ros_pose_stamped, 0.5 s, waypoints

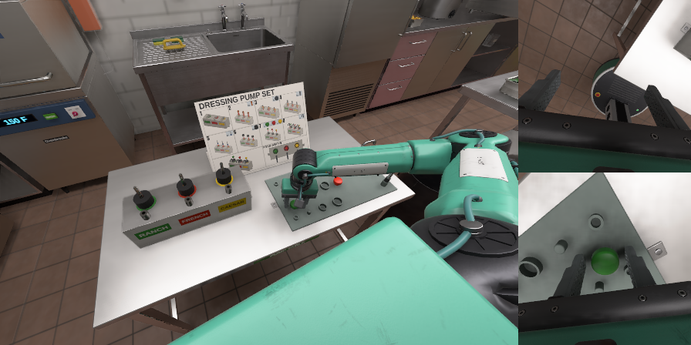R 426 -336 17, 0 0 -100, 48 88 1, 52. L 449 392 276, 0 0 -100, 26 -97 0, 110. Base. Head -27 48. Camera 124 -36 648, 59 -30 -75, -46 -89 0
right_pose: {position: {x: 0.4257, y: -0.3361, z: 0.0171}, orientation: {x: 0.248, y: 0.969, z: 0.003, w: 0.002}}
right_gripper: {position: 0.0519}
left_pose: {position: {x: 0.4490, y: 0.3916, z: 0.2759}, orientation: {x: -0.991, y: -0.130, z: 0.002, w: 0.000}}
left_gripper: {position: 0.1100}
base: {forward: 0.0000, left: 0.0000, turn_left: 0.000}
head: {pan: -0.474, tilt: 0.843}

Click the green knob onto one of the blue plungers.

right_pose: {position: {x: 0.4260, y: -0.3362, z: 0.0155}, orientation: {x: 0.249, y: 0.969, z: 0.003, w: 0.002}}
right_gripper: {position: 0.0239}
left_pose: {position: {x: 0.4488, y: 0.3918, z: 0.2759}, orientation: {x: -0.991, y: -0.130, z: 0.002, w: 0.000}}
base: {forward: 0.0000, left: 0.0002, turn_left: 0.000}
head: {pan: -0.472, tilt: 0.843}
